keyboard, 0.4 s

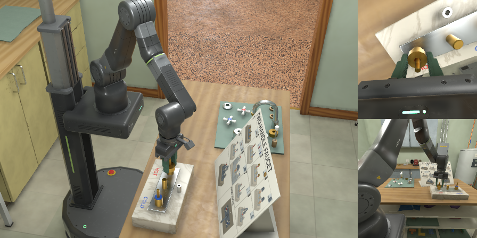R -37 1079 1136, 0 100 0, -55 0 -84, 37. Base. Camera 1171, 0 61 79, 100 0 0

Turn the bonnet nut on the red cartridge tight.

> s1 e1 z10
